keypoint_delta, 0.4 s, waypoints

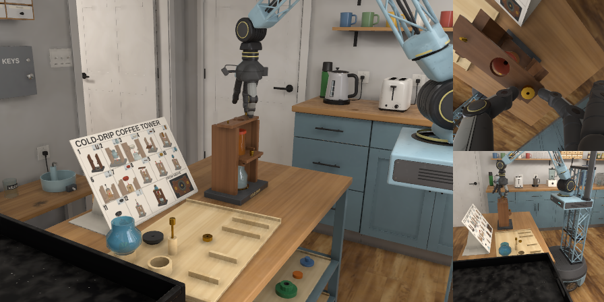R 84 260 1463, 0 100 2, -15 -2 99, 38, tips 0 -31 176, 30 122 159, 0 29 179, -30 125 157. Camera 1358, 0 28 96, 100 -1 0

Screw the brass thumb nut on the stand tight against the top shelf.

R501499501529501522464501475t500500500i500503497m500500500r500500500
